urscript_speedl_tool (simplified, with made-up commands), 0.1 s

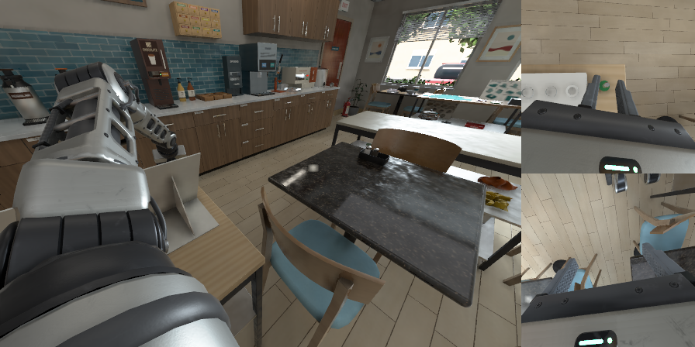R 373 34 -97, 0 100 0, -67 0 74, 110. L -380 386 665, -26 83 50, 89 0 46, 28. Base. Head 48 32. Camera 479, 0 54 84, 100 0 0

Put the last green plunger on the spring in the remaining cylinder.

right: speedl(in_tool([0.000, 0.000, 0.000, 0.00, 0.00, 0.00]), a=5)
right: rq_move(0)
left: speedl(in_tool([-0.037, 0.001, 0.071, 0.00, 0.00, 0.00]), a=5)
left: rq_move(191)
set_base([0.000, 0.000, 0.00])
set_head([0.00, 0.00])
